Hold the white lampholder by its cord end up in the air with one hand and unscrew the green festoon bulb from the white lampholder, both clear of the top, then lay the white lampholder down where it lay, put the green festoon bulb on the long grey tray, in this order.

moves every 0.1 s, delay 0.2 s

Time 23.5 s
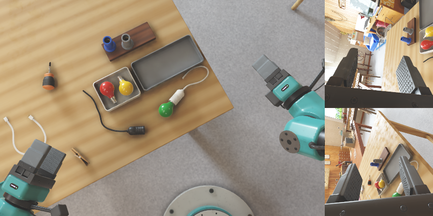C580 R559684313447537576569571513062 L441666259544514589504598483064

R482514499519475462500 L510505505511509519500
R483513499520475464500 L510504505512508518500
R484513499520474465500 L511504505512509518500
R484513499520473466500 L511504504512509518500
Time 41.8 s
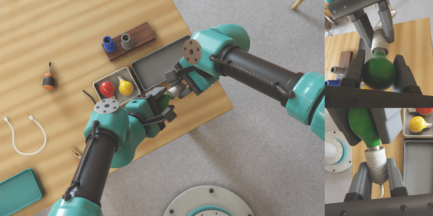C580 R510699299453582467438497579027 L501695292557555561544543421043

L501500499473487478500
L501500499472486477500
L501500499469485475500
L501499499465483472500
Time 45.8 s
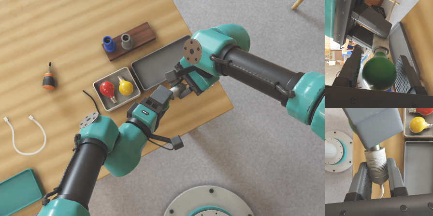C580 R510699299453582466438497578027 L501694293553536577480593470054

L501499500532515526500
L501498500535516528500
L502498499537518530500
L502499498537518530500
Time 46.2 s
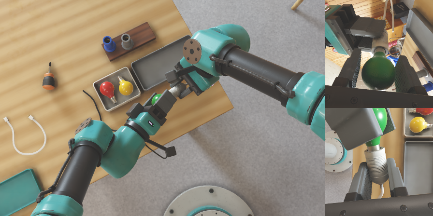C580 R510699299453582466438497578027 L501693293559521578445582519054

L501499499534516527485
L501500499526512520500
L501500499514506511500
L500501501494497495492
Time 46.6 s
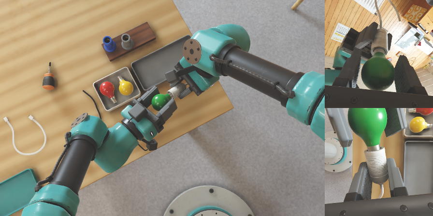C580 R510700299453582467438497578027 L502692292572510569432530567046

L499501502473488479500
L498501502462482470500
L498501501461481469504
L498502501462482470500
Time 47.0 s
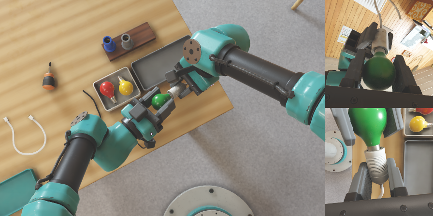C580 R510700299454582466438497579027 L501692292567513573433552553043

L498502501467485473500
L499502500468485474500
L499502500471486476500
L500501500474487479500
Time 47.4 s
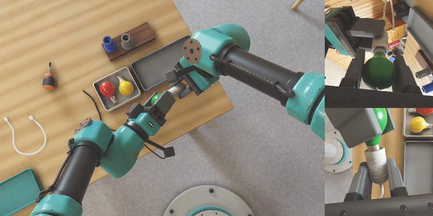C580 R510700299453582467438497579027 L501693293556528578460591497043

L500501500475488480500
L500501500476489480500
L500501500477489481500
L500501499477489482500
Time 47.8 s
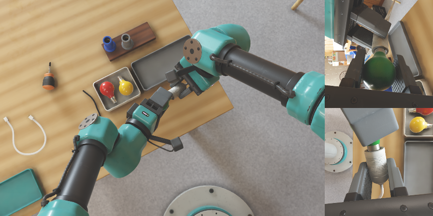C580 R510699299453582466438497579027 L500694292553541574495589455043

L500501499478489481500
L500501500478490482500
L500501500477489481500
L501500499477488481500
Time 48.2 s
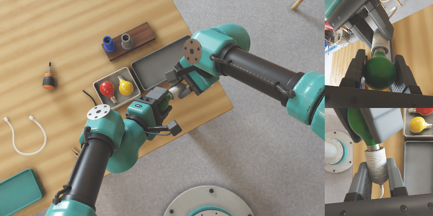C580 R510699299454582467438497579027 L500694292554551567526566429043

L501500499477489481500
L501500499475488480500
L501500499473487478500
L501500499472486477500
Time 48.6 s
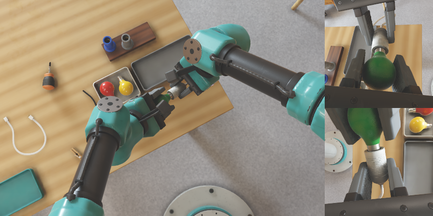C580 R510699299453582467438497579027 L501695291560557557553526419043

L501500499469485475500
L501499498466483472500
L501499498463482471500
L501498498460481469500
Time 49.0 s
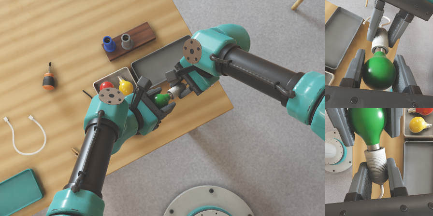C580 R510699299453582467438497579027 L501695290570556545568468434043

L501497499458480466500
L500497499457479466500
L499497499457480466500
L499497499459480467500
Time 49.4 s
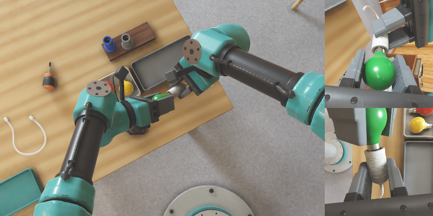C580 R510699299453582467438497579027 L502694290583542536549413490043

L498497500467484474500
L498498500483492486500
hold
hold
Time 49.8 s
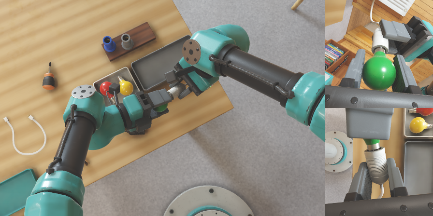C580 R510700299453582466438497579027 L502693290588525540505411545043

L500500500503501502511
L501501501508503506500
L500501500518508515500
L499501499528514523500
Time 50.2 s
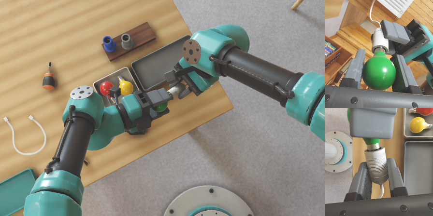C580 R510700299453582467438497579027 L502693290588526540506410544048

L499502500537517529500
L499502500541519532500
L498501500542520535500
L497501501542520535500
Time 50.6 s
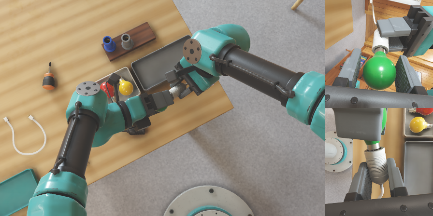C580 R510699299454582466438497578027 L502694290584540537545411496054

L498500501540519532500
L498500501537517530500
L498500501535516528500
L498500501531514524500
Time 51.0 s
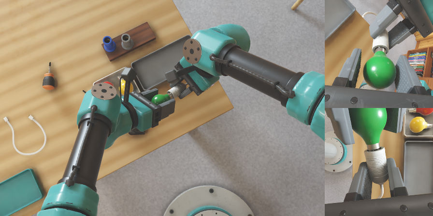C580 R510699299453582466438497578027 L500694290571555544568464436054

L499500501529513523500
L499499501526512522500
L499499500524512520500
L499499500524511519500
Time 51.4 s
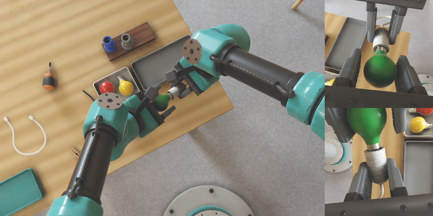C580 R510699299453582466438497578027 L500694291560557557555522420054

L499499500524511519500
L499499501523511518500
L499499500522511518500
L499499500522511518500
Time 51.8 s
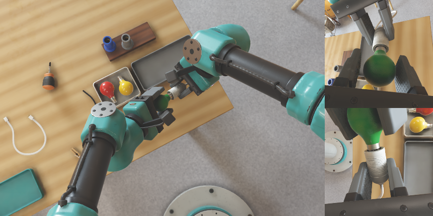C580 R510699299453582466438497578027 L500693291554551567529563428054

L500499500523511518500
L500499500524511519500
L499499500524511519500
L500499500524512519500
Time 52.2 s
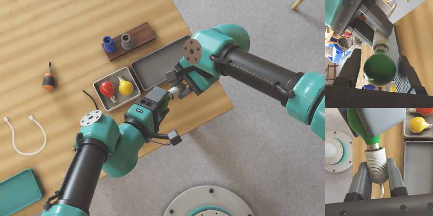C580 R510699299453582466438497578027 L499693291553542574497588453054

L500499499527513521500
L500498499530514523500
L499499499531515525500
L500499499534516528500
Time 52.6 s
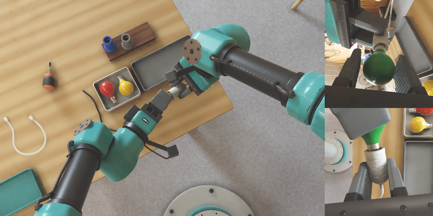C580 R510699299453582466438497578027 L499692291556529578463592493054

L501499499538517530500
L500499499537517529500
L500500498535516528485
L501500498525512520500
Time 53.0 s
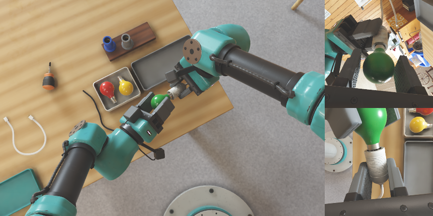C580 R510699299453582466438497578027 L499692290566514574434557548054

L500500500514507511500
L500500501494497495492
L499500501473488479500
L499500501463483471500
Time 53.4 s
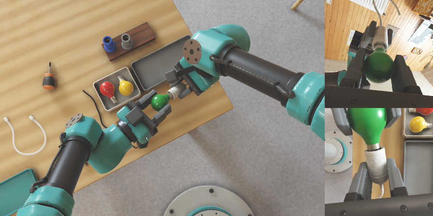C580 R510699299453582467438497579027 L499692290573509568432523570043

L499501501461481469504
L499501501463482470500
L499501500466484472500
L499501500467485473500
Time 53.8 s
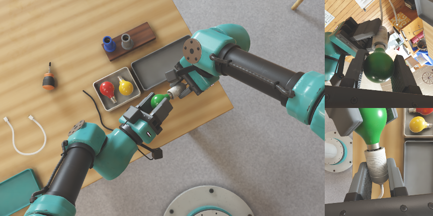C580 R510699299453582466438497579027 L499692290560520577443578524043

L499501500471487477500
L500500501474488479500
R500500500500499500500 L500500501476488480500
L500501500476488480500
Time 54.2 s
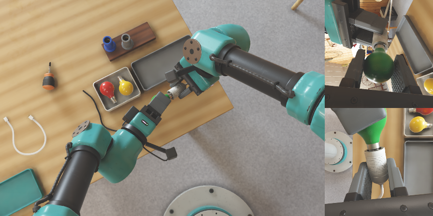C580 R510699299453582467438497579027 L499692290554535577477594473043

L500501500477489481500
L500500500478489482500
L500500500478489482500
L500500500478489481500
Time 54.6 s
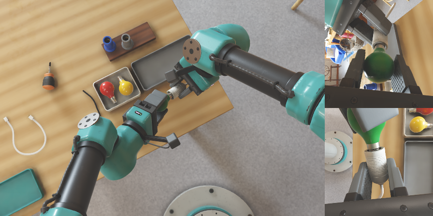C580 R510699299454582466438497578027 L499693290553546571511579440043

L500500500477489481500
L500500500477489481500
L500500500477489481500
L500500500475488480500
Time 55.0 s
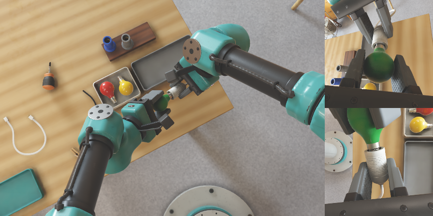C580 R510699299453582466438497578027 L499693289557554562541547422043

L501500500473487479500
L501500500472486477500
L500500500469484475500
L500500499467483473500
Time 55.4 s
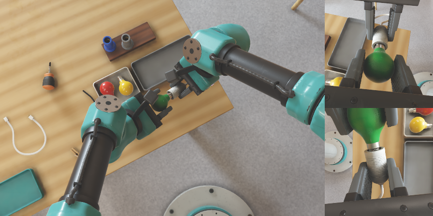C580 R510699299453582466438497578027 L499693289564558551563499422043

L500499499463482470500
L499499499460481468500
L499498498458480467500
L499498498457480466500
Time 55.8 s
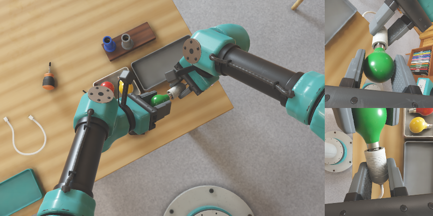C580 R510699299453582466438497578027 L499693289577551539564437457043

L498498498457480466500
L499498499459481467500
L499498499468485474500
L499499500485493487500
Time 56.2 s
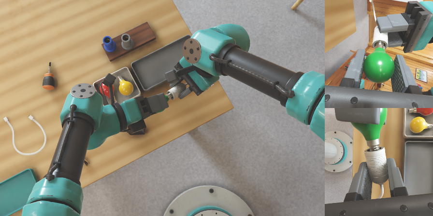C580 R510700299454582466438497578027 L499692288587532537524406526043

L499500500496498496500
hold
hold
R501500501 L499499499
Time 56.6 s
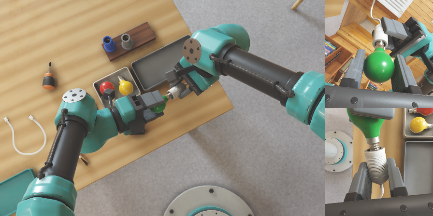C580 R510699299454582466438497578027 L498691288588525540503412547043

R502501501 L497498497
R503501502 L493497494
R503502503 L491496494501501502500
R503505503501499499500 L490497497505503506500
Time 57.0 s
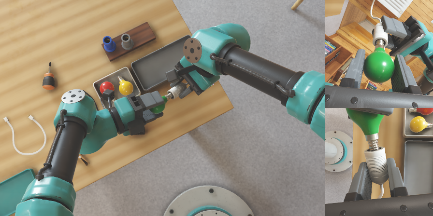C580 R511700299454582466438497578027 L497691287588525540503412547043

R503510503502498498500 L490500502510506511500
R502518503503495497500 L490503509516510518500
R501525503505492495500 L492506516521513524500
R500531503506491494500 L492508519523516526500
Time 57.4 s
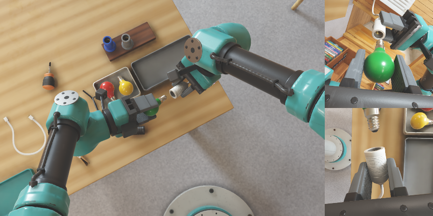C580 R512703301456583467436497576027 L493690287587531537517408536043

R499533503507491494500 L492509519523517526500
R499535502507492493500 L492510521523518527500
R500532501507495493500 L491511521522519526500
R501532502507498494500 L491513522521521526500
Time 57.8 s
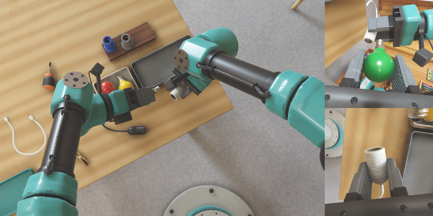C580 R512717302468590469425496566027 L489694295579553531557418495043

R501532502507499494500 L490514522521522526500
R501529501507500495500 L491515522520523526500
R500525500506500496500 L490517522519524526500
R500518500504500497500 L491518521517524524500
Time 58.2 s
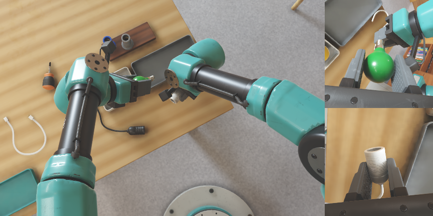C580 R512731303478595477423497563027 L485700304564572527574453451043

R500512500 L490517520515522522500
R500507500 L493513515511517517500
R501504501 L496509510507512511500
L498505505503506505500
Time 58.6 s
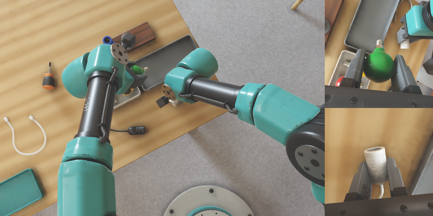C580 R512738303481597482423497563027 L480707313546585527560492421043

R500501500
hold
hold
R500500500
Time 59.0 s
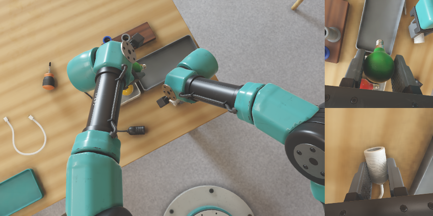C580 R512739303481597482423497563027 L480709315542586527554500416043

hold
hold
hold
R500500500500500500519
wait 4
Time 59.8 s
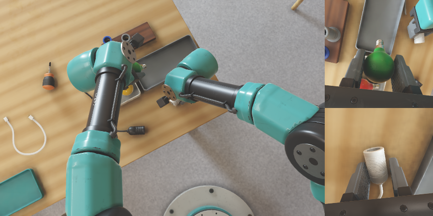C580 R512739303481597482423497563043 L480709315543586527554500416043

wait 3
R500498500 L502501501
R501495500 L506503504
R503489501 L512506508
R505481501 L521510513
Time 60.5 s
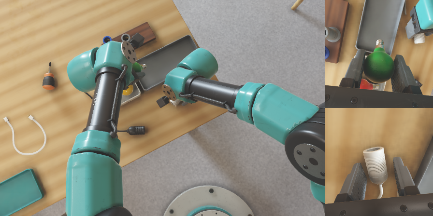C580 R512738303481597482423497563046 L480709315543586527554500416043

R510477500 L527513517
R519477496 L530514519
R528478491 L531515519
R534478487 L531515519
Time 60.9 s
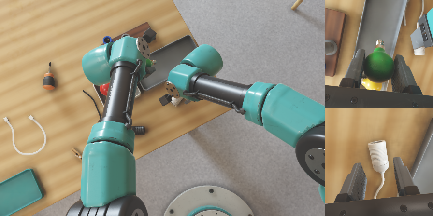C580 R516730303481597482423496563046 L490714322542587527554499416043

R537480486 L526516517
R539481486 L521518513
R539481485 L514520509
R536482485 L506520504
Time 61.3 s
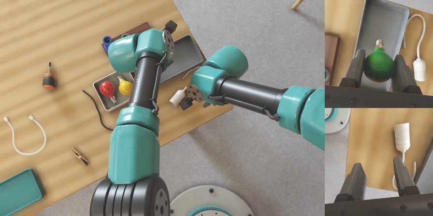C580 R531720298481597482423496563046 L502721329542587527554499416043

R533484487 L500520500
R523489491 L496516498
R514493495 L495514496
R506497498 L494510496
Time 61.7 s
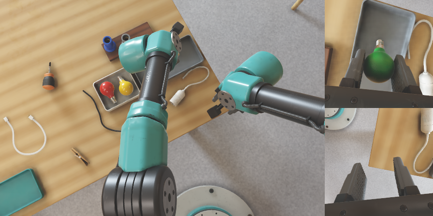C580 R546713292481597482423496563046 L504729331542586527554500416043

L495507497
L496506498500500501500
L497504498
hold
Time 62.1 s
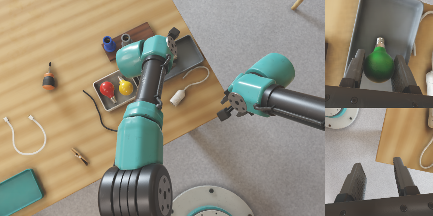C580 R549712291481597482423497563046 L502733329542586527554500416043

hold
hold
L500502500
L499503499
L498504499
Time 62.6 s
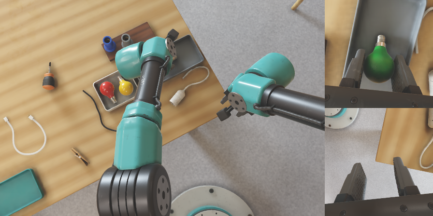C580 R549712291481597482423497563046 L501734329542587527554500416043

L498504499
L498505499
L498505499
L498505499
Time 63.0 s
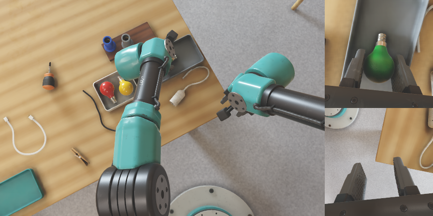C580 R549712291481597482423497563046 L501736329542587527554500416043

L500500500
hold
hold
hold
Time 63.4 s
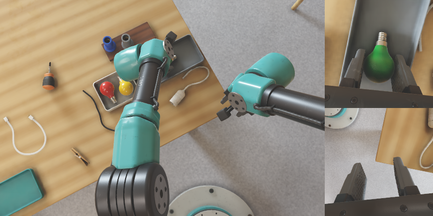C580 R549712291481597482423497563046 L500736328542587527554500416043

hold
hold
L500500500500500500511
hold
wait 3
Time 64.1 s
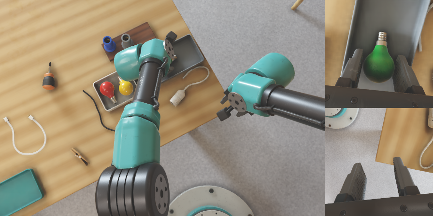C580 R549712291481597482423497563046 L500736328542587527554500416054

L499496499
L497491498
L493483494
L490477489
L486472480
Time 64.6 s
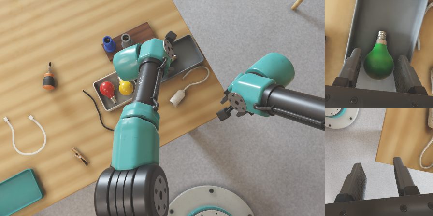C580 R549712291481597482423497563046 L499734327542587527554500416054

L484472470
L482471464
L482473460
L481473459
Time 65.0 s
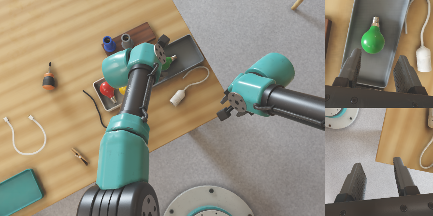C580 R549712291481597482423497563046 L493721317542587527554500416054

L482475462
L486480469
L491486478
L495494489
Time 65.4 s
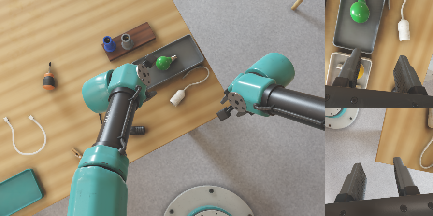C580 R549712291481597482423497563046 L485710300542587528554501416054

L498498497
L500500500
hold
hold
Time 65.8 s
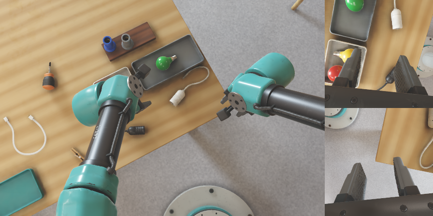C580 R549712291481597482423497563046 L484707295542587527554500416054

hold
hold
hold
hold
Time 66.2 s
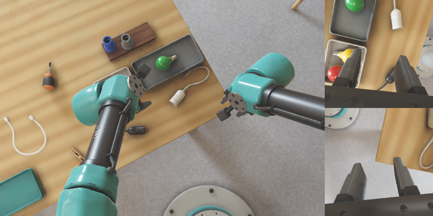C580 R549712291481597482423497563046 L484707295542587527554500416054

hold
hold
hold
hold
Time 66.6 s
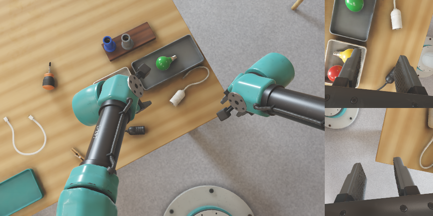C580 R549712291481597482423497563046 L484707295542587527554500416054

done
